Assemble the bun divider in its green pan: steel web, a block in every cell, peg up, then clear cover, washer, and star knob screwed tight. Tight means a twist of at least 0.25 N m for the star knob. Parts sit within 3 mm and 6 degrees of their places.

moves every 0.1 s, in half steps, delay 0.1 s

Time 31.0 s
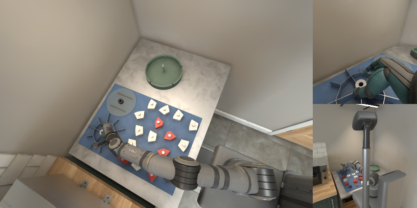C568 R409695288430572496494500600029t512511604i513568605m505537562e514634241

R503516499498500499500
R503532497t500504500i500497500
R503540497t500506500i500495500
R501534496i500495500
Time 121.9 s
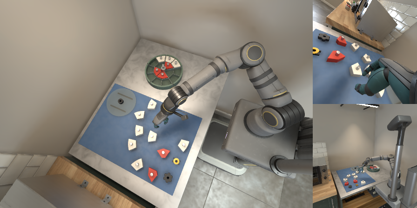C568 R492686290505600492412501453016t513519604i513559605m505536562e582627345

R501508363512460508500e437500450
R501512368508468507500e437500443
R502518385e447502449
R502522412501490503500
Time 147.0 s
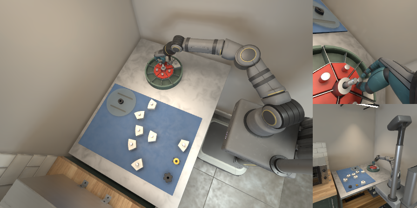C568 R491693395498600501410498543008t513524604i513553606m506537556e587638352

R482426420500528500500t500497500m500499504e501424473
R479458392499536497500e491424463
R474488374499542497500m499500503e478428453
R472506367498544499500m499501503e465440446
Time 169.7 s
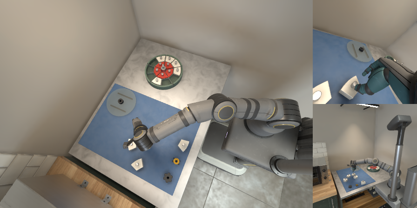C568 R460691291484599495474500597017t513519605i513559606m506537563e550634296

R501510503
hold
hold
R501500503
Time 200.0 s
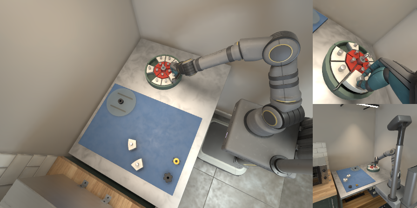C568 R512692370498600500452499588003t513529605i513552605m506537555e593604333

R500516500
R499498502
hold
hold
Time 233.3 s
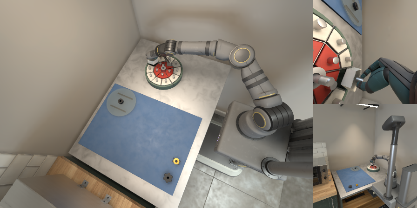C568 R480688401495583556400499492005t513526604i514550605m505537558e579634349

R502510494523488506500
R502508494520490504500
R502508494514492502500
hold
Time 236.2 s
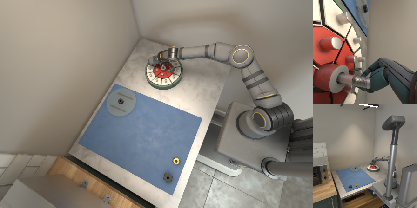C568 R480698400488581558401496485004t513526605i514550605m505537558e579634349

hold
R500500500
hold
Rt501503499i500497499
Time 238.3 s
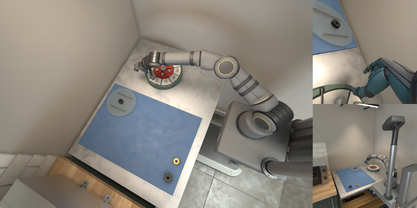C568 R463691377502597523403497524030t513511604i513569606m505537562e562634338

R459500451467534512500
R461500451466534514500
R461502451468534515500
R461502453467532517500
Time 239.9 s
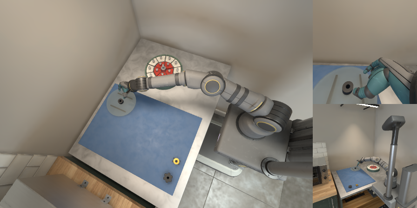C568 R434693342453584471447499585030t513510604i513569606m505537562e547639323

R483520482
R495518496
R500514500
R500510500
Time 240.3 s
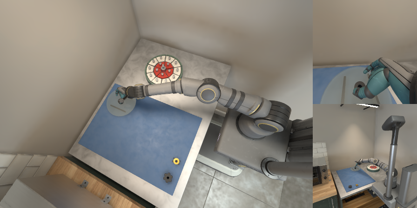C568 R429696337449581471450499587030t513510604i513569606m505537562e544644318

hold
R501502503
R501500503
hold
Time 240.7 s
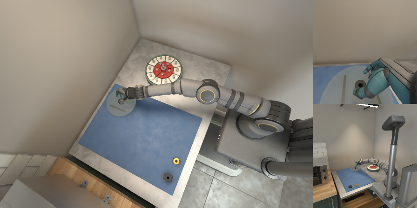C568 R429698337449581472450499587030t513510604i513569606m505537562e544645317

hold
R502502501
R502516501
R504532501t500504501i500497500
R504540501t500506501i500495500
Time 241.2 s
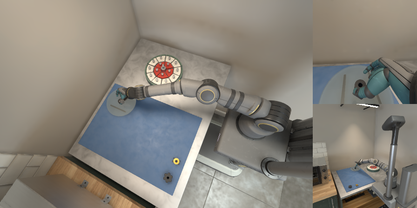C568 R429698337449581472450499587030t513510604i513569606m505537562e544645317

R504536501t500505500
R502522501t500505500i500495500
Rt500505500i500494500
Ri500494500
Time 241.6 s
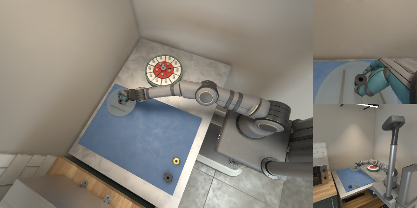C568 R429704337449581472450499587022t513516605i513564606m505537562e544648317

R499504502t499505500i500494500
R499504502t499506500i500494500
Rt499503499i500496499
Rt499508498i501493498m500500499
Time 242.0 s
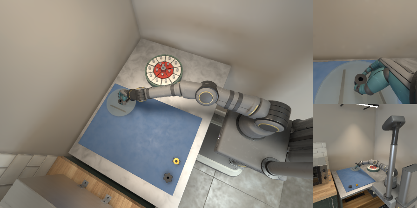C568 R430704337449581471450499587017t514518605i513558606m506537562e543648317

Rt500513497i502489497m500500497
Rt500515497i502488497
Ri501487497m500500497
R501490503500500500500m500500497
R503466503
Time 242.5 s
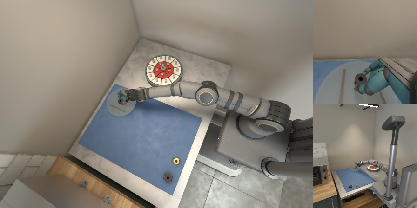C568 R430704337449581471450499587016t514519605i513557606m506537559e543648317

R520442515e522442530
R549424535t501512497i502488497m500500497
R580426558t501513496i502487496
R601438571
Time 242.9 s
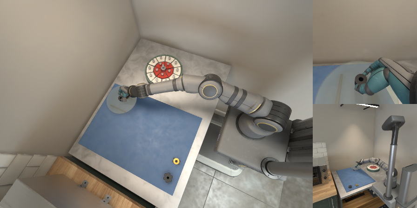C568 R433696340449581472450499587015t513519605i512557606m506537555e546640321

R611452579t501513497m500501498
R615460580
R614462582e591428543
R617464580e594440539
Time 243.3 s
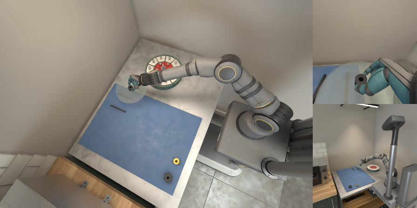C568 R451688352448581472451499587016t513519604i512556605m506538553e559623329

R615464580500500500500e598452541
R615464580
R613462579
R614462582
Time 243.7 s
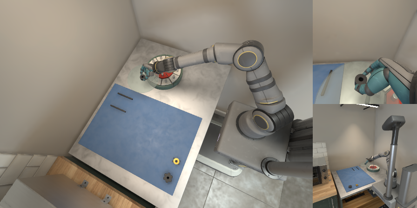C568 R469682366448581472451499587016t513519604i512556605m506538553e574614335

R612464581
R614466582
R604478574
R585498562e586532533
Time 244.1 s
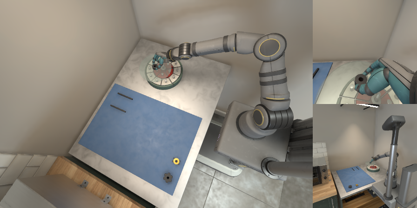C568 R488677379448581472451499587016t513519604i512556605m506538553e592613342

R558514542e555532524
R530522523e529524516
R511520510
R501516503
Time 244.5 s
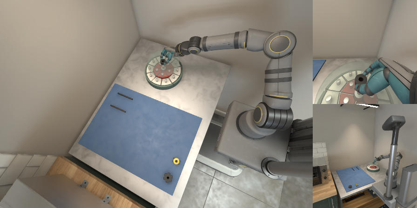C568 R497679386448581472451499587016t513519604i512556605m506538553e604617346

R500512500
R500508500
R500504500
hold
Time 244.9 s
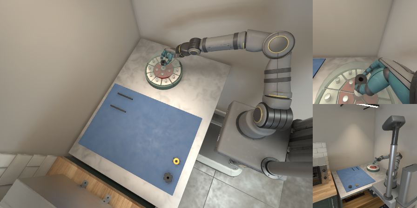C568 R497681386448581472451499587016t513519604i512556605m506538553e603618347

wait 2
R500500500
R499504502497500501500
R497508501
R497508503
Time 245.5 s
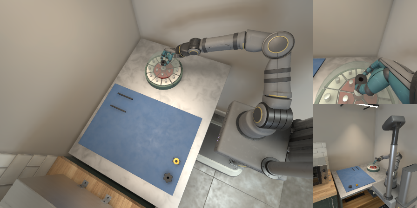C568 R497681386448581471451499587016t513519604i512556605m506538553e603618347

R497506503
R497504503
R499504502
R499504502
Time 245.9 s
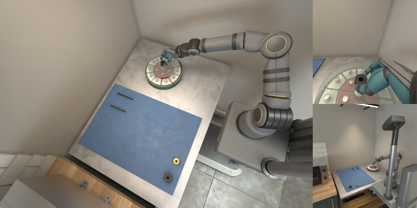C568 R497683386448580471451500587016t513519604i512556605m506538553e603620348

R499504502
hold
R497502501
hold
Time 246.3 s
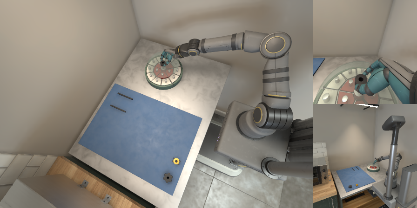C568 R496684387448580471451500587016t513519604i512556605m506538553e603620348

R500502500
R500504500
R500508500
R500510500
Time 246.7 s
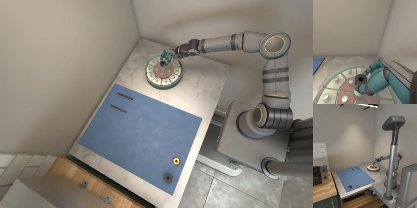C568 R496684387448580471451500587016t513519604i512556605m506538553e602620348

R500512500
R501512498
R501514498
R500514500
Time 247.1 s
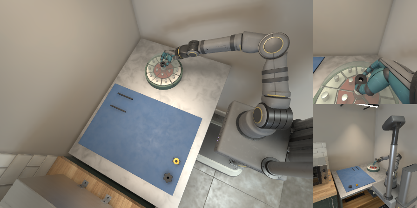C568 R496686387448580471450500587016t513519604i512556605m506538553e602621348

R500514500
R500514500
R500514500
R500514500
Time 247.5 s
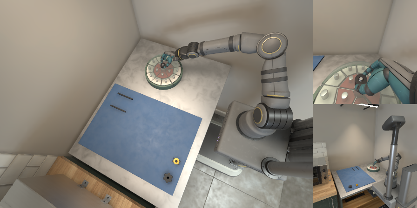C568 R496689387448580471451500587016t513519604i512556605m506538553e601621349

R500514500
R502514501
R502512501t502514497i502488497
R500508500
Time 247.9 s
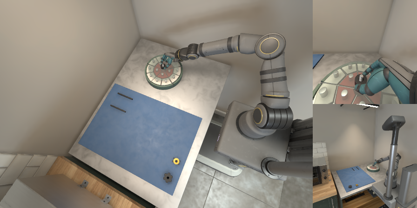C568 R496691387448580471451500587016t513519604i512556605m506538553e600621349

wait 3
R500502500t501513497i501489497
Rt501506499i501498500m500500501
Rt500494502i500514502m500499503
Rt499481501i499524500m500500505
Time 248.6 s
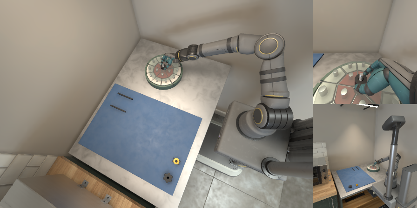C568 R496692387448580471451499587016t514519605i512557605m506538553e599621349

Rt499474499i500527499m500498507
Rt498478498i500520498m500499506
Rt498485497i501511497
Rt499491497m500500502
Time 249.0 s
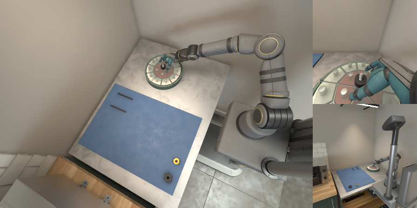C568 R497693387448580471451500587051t514497605i513584605m506536560e599621349

Rt500496499i500503499
Rt500499500
hold
R498488499t500509501i500491500
R499464497t500512497i500483491
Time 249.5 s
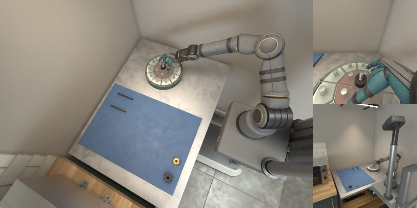C568 R497693387448580471451500587061t513489603i513589604m506536562e599621349

R501446477500496500500t500512494i500484488
R504446436501488498500t500512488i500489488
R505462403504476495500t500511489i500497494e530466480
R505484388507464492500t500506493i500496498
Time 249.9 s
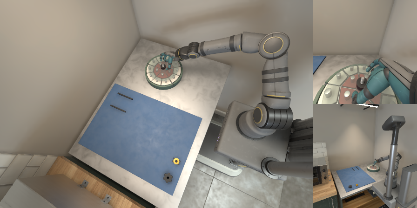C568 R497686383449580470449500586036t513504598i513570593m506536562e602618347

R504498392508458490500t500503497
R505506401508454488500t500503499
R503508406510452489500i500496500
R502510410510452489500t500501499i500499500
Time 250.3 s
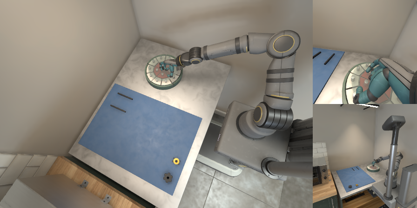C568 R498685365460584464432499573028t513511591i513566591m506536562e606617346

R502510410511452491500t500501499
R502510410511452491500e505536518
R503510408513452494500i500501500
R503510408513452494500t501500500
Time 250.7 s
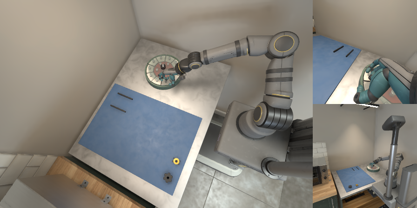C568 R499686350475589461415499553025t513513590i513565591m506536562e608621349

R503510408513452494500
R503510408513452494500
R503510406514452496500
R503510406513452498500t499500500
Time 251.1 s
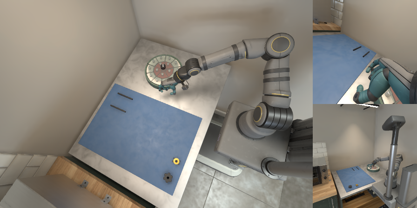C568 R500688335489592463404500528025t514513590i513566591m506536562e606625351

R503510406513452498500e472516508
R503510406513452498500e467516506
R503510406515452501500e463514505
R504510404515454501500e460510501
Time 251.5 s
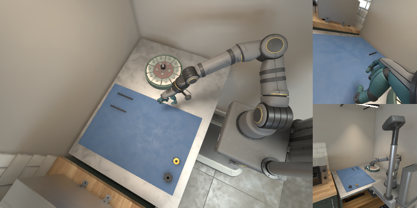C568 R501690320500595469400500501025t513513590i513566591m506536562e602627352

R506510405514454502500e456508498
R507510403514454502500e453508497
R507510403513452504500e451508495
R506510405513452504500
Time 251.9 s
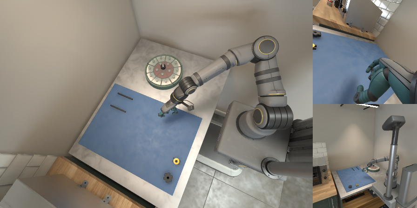C568 R502692305506597478403500474025t513513590i513566591m506536562e595628351

R508510404513452506500
R508510404513452506500
R508510404510452508500
R508510404510454508500
